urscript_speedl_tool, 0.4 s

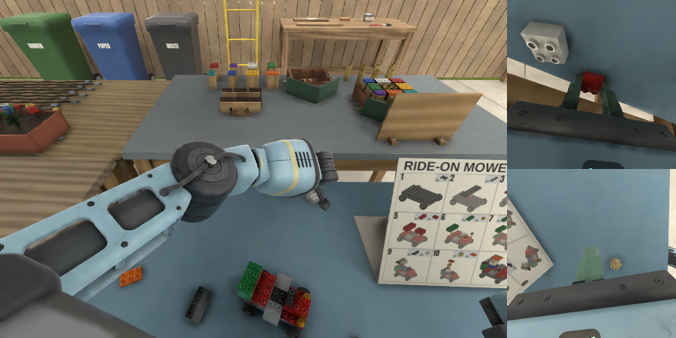R 345 436 46, 1 100 0, -14 0 -99, 0. L 119 537 483, -19 86 48, -93 0 -38, 31. Base. Head 20 43. Camera 1297, 0 68 73, 100 0 0

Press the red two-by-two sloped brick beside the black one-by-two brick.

speedl(in_tool([0.000, 0.000, 0.000, 0.00, 0.00, 0.00]), a=5) # right
rq_move(253) # right
speedl(in_tool([0.068, 0.065, -0.146, -0.17, -0.01, -0.28]), a=5) # left
rq_move(253) # left
set_base([0.000, 0.000, 0.000])
set_head([0.00, 0.00])
